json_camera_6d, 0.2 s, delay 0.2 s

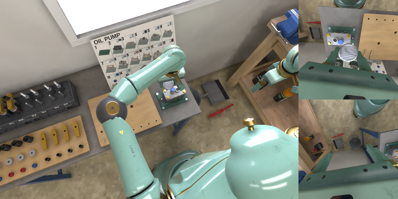R 505 -64 788, 1 35 94, -93 36 -13, 110. L 87 -73 843, 0 36 93, -98 19 -7, 54. Base. Camera 953, 0 -35 -94
{"right": {"position": [0.505, -0.064, 0.788], "rotation": [0.379, 0.866, -0.327, -0.925, 0.357, -0.128], "gripper": 0.110}, "left": {"position": [0.087, -0.073, 0.843], "rotation": [0.201, 0.915, -0.350, -0.979, 0.189, -0.069], "gripper": 0.054}, "base": [0.000, 0.000, 0.000]}

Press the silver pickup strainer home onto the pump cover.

{"right": {"position": [0.505, -0.064, 0.788], "rotation": [0.379, 0.866, -0.326, -0.925, 0.357, -0.130], "gripper": 0.110}, "left": {"position": [0.145, -0.078, 0.873], "rotation": [0.201, 0.917, -0.344, -0.980, 0.190, -0.064], "gripper": 0.043}, "base": [0.000, 0.000, 0.000]}
